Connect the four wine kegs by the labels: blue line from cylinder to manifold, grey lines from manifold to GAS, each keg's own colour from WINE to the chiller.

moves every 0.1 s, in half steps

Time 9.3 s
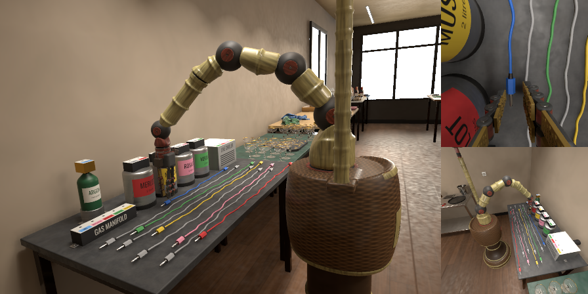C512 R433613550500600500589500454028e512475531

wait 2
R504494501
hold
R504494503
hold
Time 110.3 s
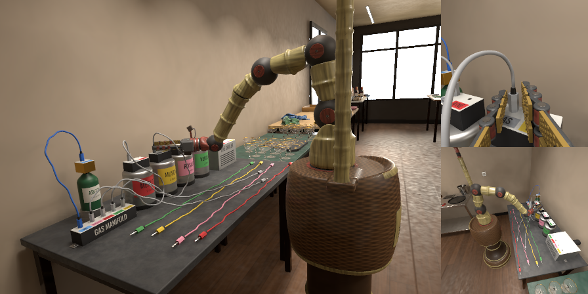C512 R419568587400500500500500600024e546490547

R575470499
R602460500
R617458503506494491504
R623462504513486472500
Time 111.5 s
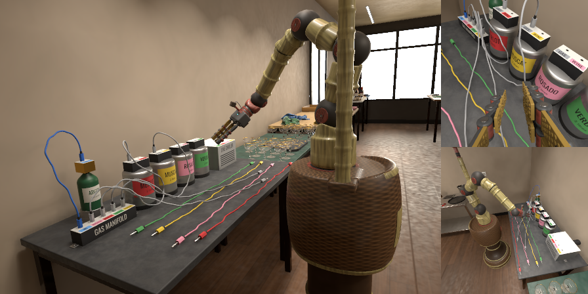C512 R495567595427567483463483591028e583451539

R621558526521480453500
R618564523521478451500
R614570523521480451500
R612576522521480451500
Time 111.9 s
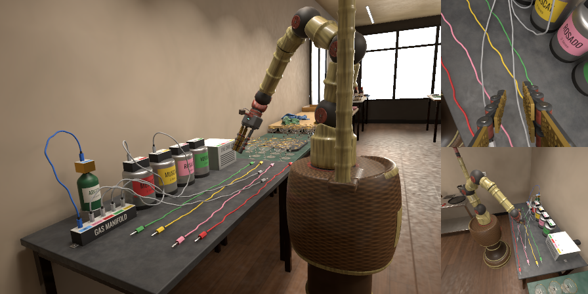C512 R520582600456589486445485582028e585448541

R608580522521480453500
R602584520521480453500
R588586518520482455500
R569586514518484458500
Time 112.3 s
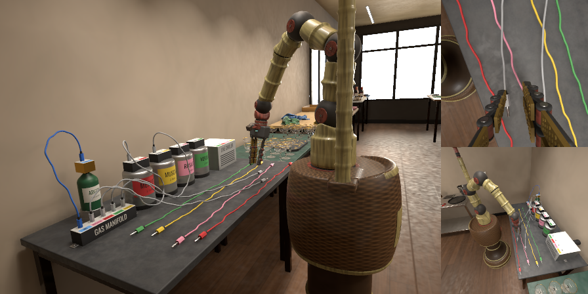C512 R540600604487599495431495572028e581450547

R545576508514488468500
R524560504509492481500
R512544500506496491500
R506530499
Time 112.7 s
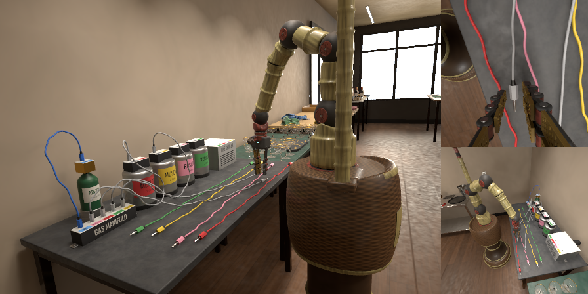C512 R545612605500600499427500568028e575456554

R502516498
R500506498
R500500498
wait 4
R498496498
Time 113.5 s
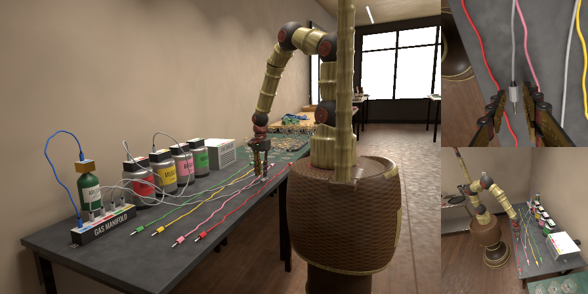C512 R545614606500600500427500568028e574458555

hold
hold
hold
R498520498500498500500
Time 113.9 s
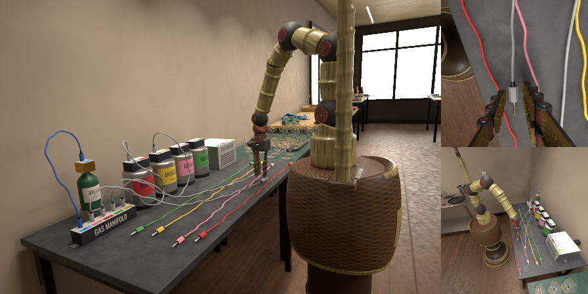C512 R545614606500600500427500568028e574458555

R498540498500496500500
R498542498
R500526500
R505512495
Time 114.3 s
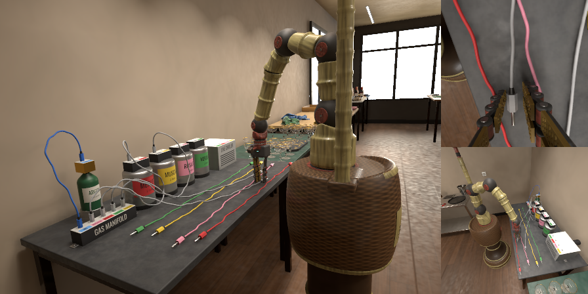C512 R544622605500600499426500567028e571463559

R507504493
R505500495
hold
hold
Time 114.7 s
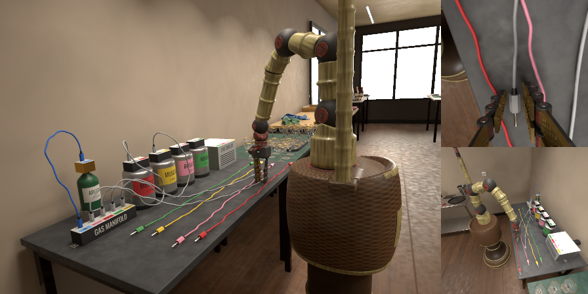C512 R545623605500600500426500567028e571463560

R501498496500500500472
hold
hold
hold
